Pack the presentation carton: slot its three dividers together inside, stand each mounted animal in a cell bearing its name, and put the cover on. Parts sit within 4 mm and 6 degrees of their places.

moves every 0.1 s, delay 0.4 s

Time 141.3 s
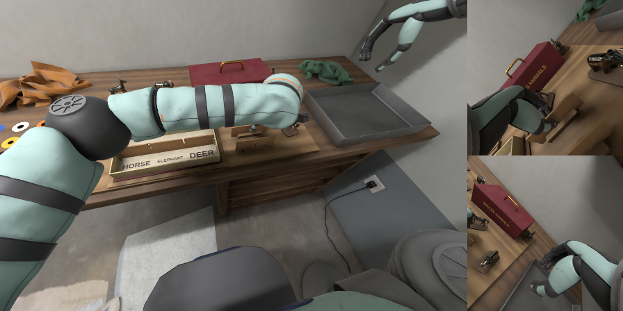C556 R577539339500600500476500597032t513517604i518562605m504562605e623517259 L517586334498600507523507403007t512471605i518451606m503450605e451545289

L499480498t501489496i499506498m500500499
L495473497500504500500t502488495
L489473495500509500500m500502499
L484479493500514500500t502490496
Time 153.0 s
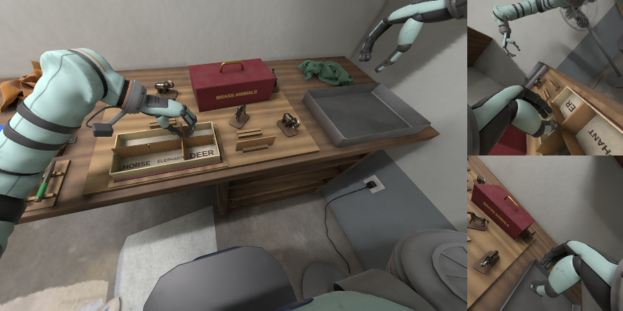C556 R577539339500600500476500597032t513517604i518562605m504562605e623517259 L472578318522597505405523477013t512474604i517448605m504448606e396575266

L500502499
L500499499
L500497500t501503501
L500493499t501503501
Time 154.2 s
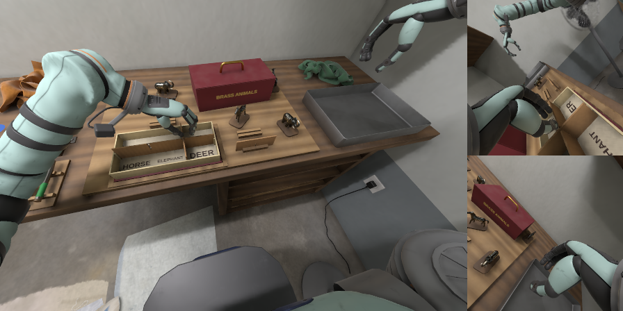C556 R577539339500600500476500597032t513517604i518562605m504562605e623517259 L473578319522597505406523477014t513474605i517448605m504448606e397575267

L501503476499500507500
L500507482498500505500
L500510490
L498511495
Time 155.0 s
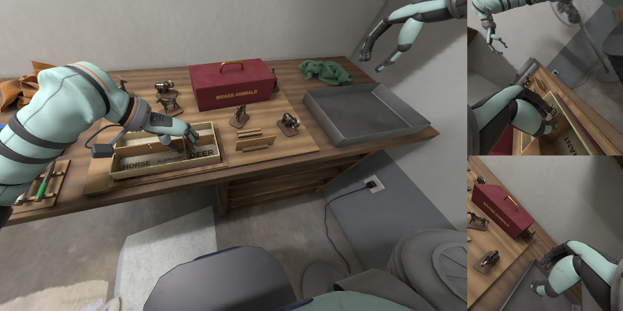C556 R577539339500600500476500597032t513517604i518562605m504562605e623517259 L473583308511599503404512476016t513475605i517447605m504446606e393573264

L498498498
L501498500
L503496500
L502487499
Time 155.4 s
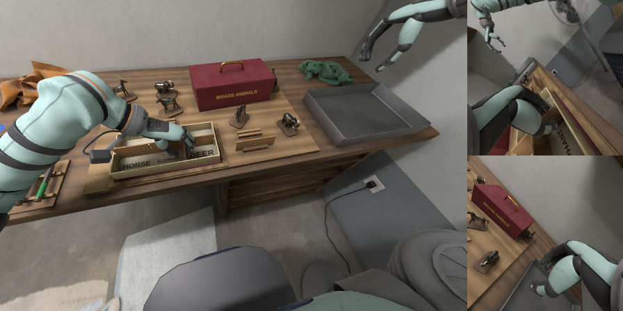C556 R577539339500600500476500597032t513517604i518562605m504562605e623517259 L471585307512599503404512476016t513475605i517447605m504446606e391575262

L502478499500499500500e502488508
L507481501500493500500e505490509
L514489503500486501500e507493510
L518496504500483501500
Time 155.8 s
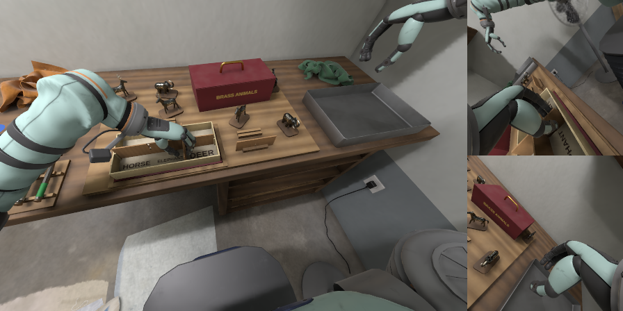C556 R577539339500600500476500597032t513517604i518562605m504562605e623517259 L471584307512599503404512476016t513475605i517447605m504446606e391575262

L520499504500482500500
L519499504500482500500
L519499504501482500500
L519500504501482500500
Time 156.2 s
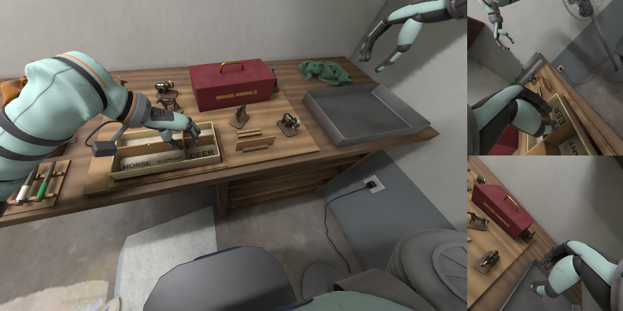C556 R577539339500600500477500597032t513517604i518562605m504562605e623517259 L476578308510599504408511463016t513475605i517447605m504446606e393570266

L519500503500482500500
L519499504499482500500
L519499504500483500500
L519499504500483500500
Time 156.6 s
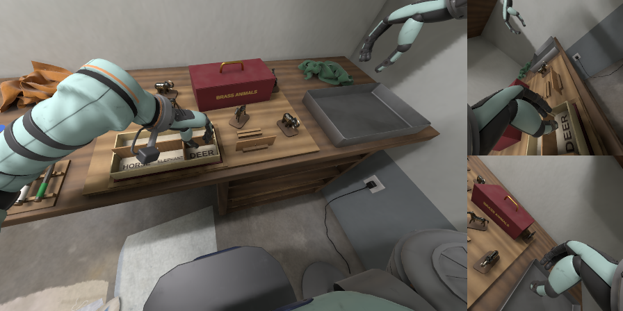C556 R577539339500600500477500597032t513517604i518562605m504562605e623517259 L484578311508599507422510439016t513475605i517447605m504446606e398567271

L519499504500482500500
L519499504500482500500
L519499503500482500500e529490513
L519499503500482500500
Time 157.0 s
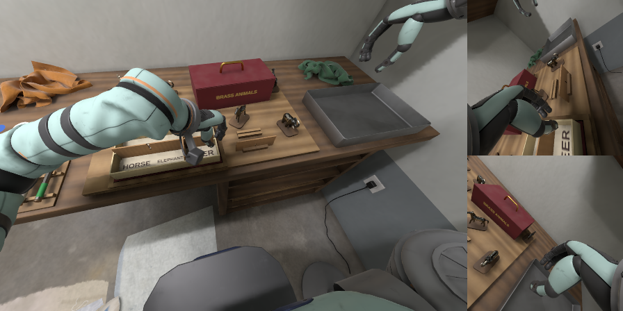C556 R577539339500600500477500597032t513517604i518562605m504562605e623517259 L493579313505600508440509420016t513475605i517447605m504446606e406562278

L519499504500482500500
L519499504500482500500
L519499504500482499500
L519499504500482499500
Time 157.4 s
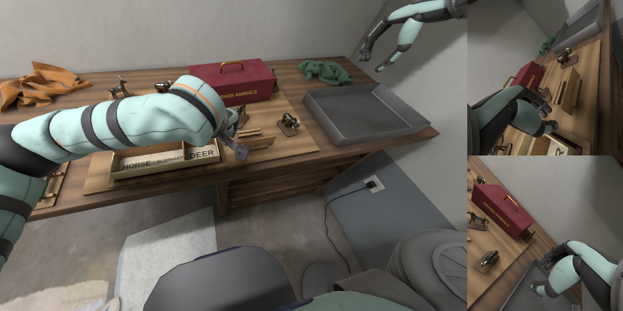C556 R577539339500600500477500597032t513517604i518562605m504562605e623517259 L502579315503600508465509407016t513475605i517447605m504446606e418556284

L518499504500483500500
L518499504500483500500
L518499503500483499500
L514499502500486499500
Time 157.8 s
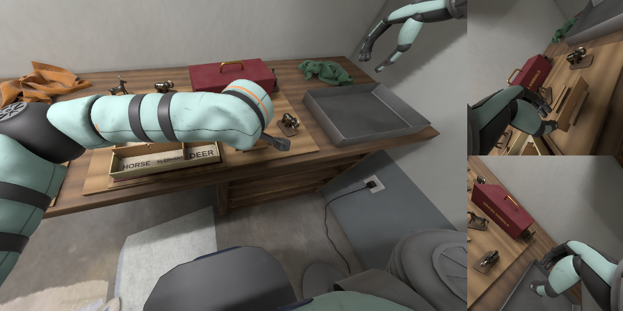C556 R577539339500600500477500597032t513517604i518562605m504562605e623517259 L510579318501600508492508401016t513475605i517447605m504446606e432549288

L510498502500491500500
L505498500501495500500
L500498499
hold
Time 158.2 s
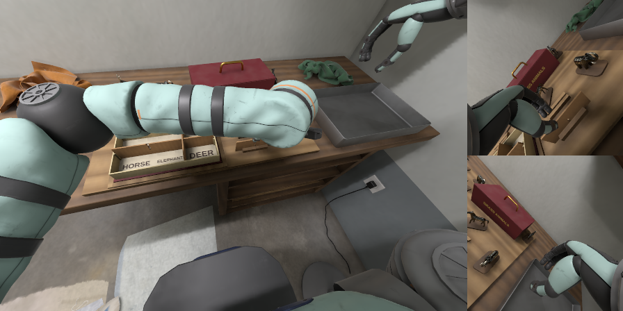C556 R577539339500600500477500597032t513517604i518562605m504562605e623517259 L518580320499600507517507402016t513475605i517447605m504446606e446541289

hold
L500505499
L500512500499500499500
L500514499e500517500
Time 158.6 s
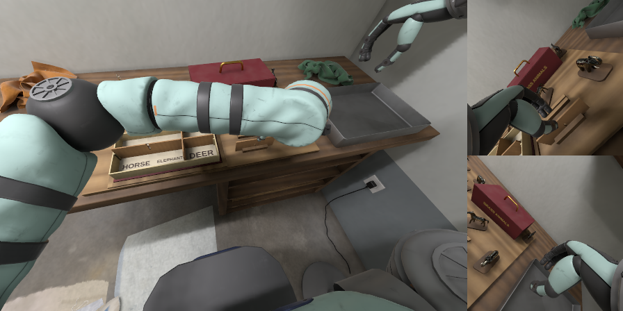C556 R577539339500600500476500597032t513517604i518562605m504562605e623517259 L520580321498600508524508403016t513475605i517447605m504446606e452539288

L500512499
L499506499
hold
L499498498
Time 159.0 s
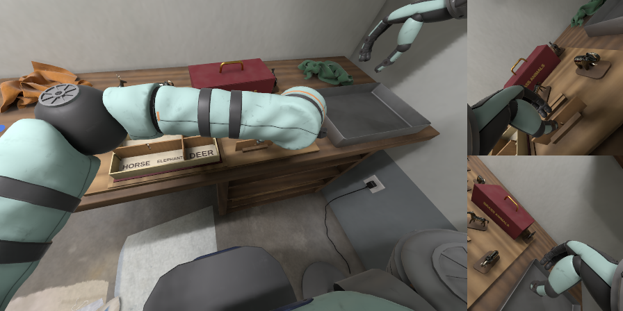C556 R577539339500600500476500597032t513517604i518562605m504562605e623517259 L520584321499600507524507403016t513475605i517447605m504446606e452541288

hold
Lt500497500i500503500m500504500
Lt500494500i500505500m500506500
hold
Lt500495500i500505500m500506500
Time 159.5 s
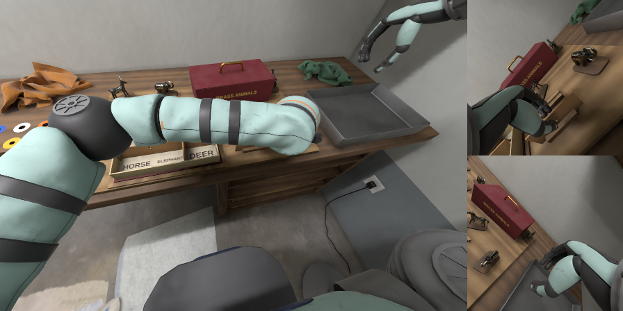C556 R577539340500600500476500597032t513517604i518562605m504562605e623517259 L520587321499600507524507403016t513475605i517447605m504446606e452545289

Lt500495500i500505500m500506500
Lt500495500i500505500m500506500
L499497499t499495500i500506500
L499490499t500496498i500502499m500502498
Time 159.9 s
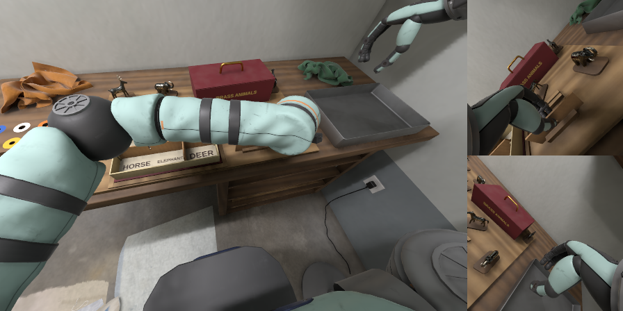C556 R577539340500600500476500597032t513517604i518562605m504562605e623517259 L520587321499600507524507403006t513470605i517451605m504451606e452545289

L499481499t501492496i500504497m500503497
L496470498500502500500t501491496
L492465497500505500500t501490496i500505498m500504498
L483472496501510500500m500504499
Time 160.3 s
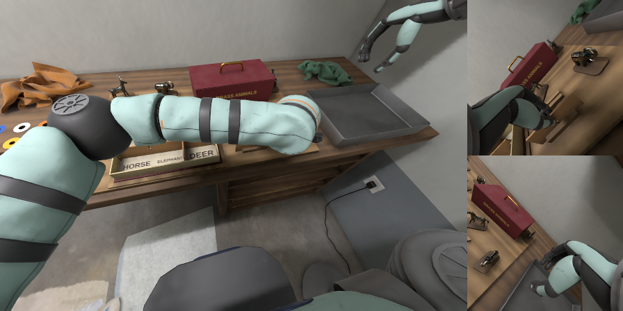C556 R577539340500600500476500597032t513517604i518562605m504562605e623517259 L520586321499600506524507403000t513468606i518455606m504455607e452545289

L474482495500515500500t500491498e464510502
L470490495500518500500
L470495496500518501500
L470496496500518501500
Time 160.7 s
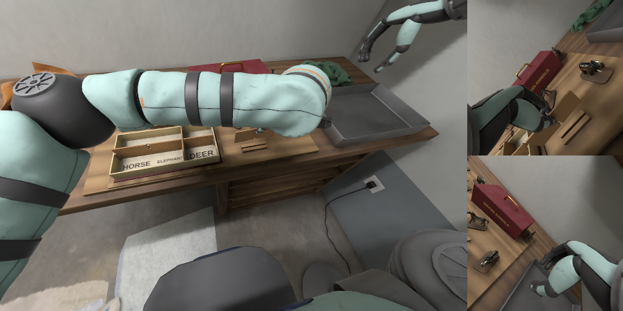C556 R577539339500600500476500597032t513517604i518562605m504562605e623517259 L518574321499600507518507402000t513466604i518455605m504456605e449538289

L471496495500518500500
L471496494500517500500
L471497495500517501500e468524488
L471497496499518501500e471524487
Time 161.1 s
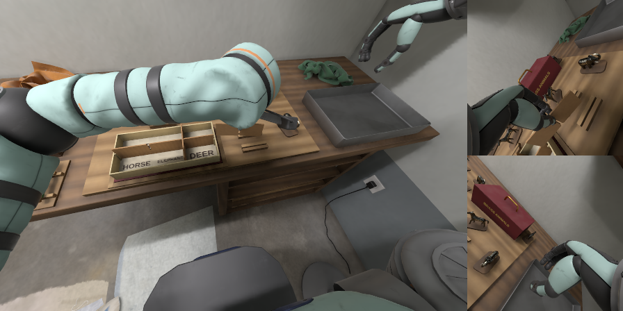C556 R577539339500600500476500597032t513517604i518562605m504562605e623517259 L506570319501600507491507401000t513467605i518455605m504456606e432543288

L471496496499518500500
L470496495500518500500
L470496495500518500500
L471497495500518501500
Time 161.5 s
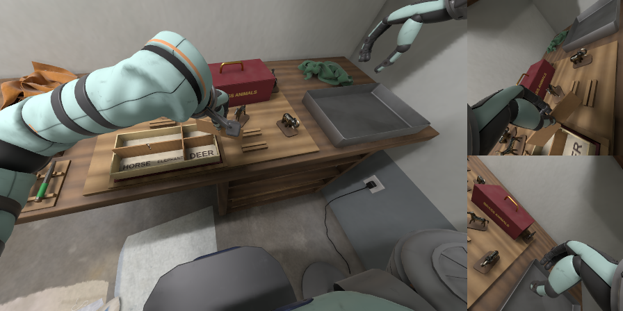C556 R577539339500600500476500597032t513517604i518562605m504562605e623517259 L493569318503600507465508407000t513466605i518455605m504456606e416553284

L471496495500518501500e481515483
L471496495500517500500e483514484
L471497495500517500500e484511485
L470497496500518501500e486508486
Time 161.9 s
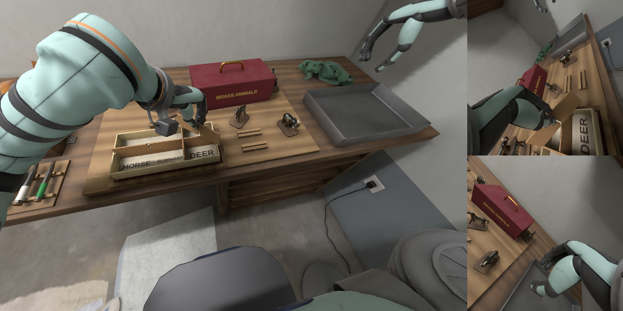C556 R577539339500600500476500597032t513517604i518562605m504562605e623517259 L480568316505600506441507420000t513466605i518455605m504456606e403561277

L470496496500518501500e488505487
L471496495500518500500e490503488
L471497495499518500500e491502490
L472497496499517501500
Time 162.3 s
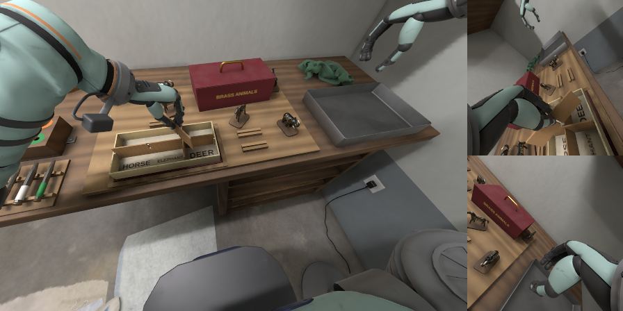C556 R577539339500600500476500597032t513517604i518562605m504562605e623517259 L468567314506600505422508438000t513466605i518455605m504456606e395566269

L474499496500516501500
L481505497500511500500
L490511498500506500500
L496510498
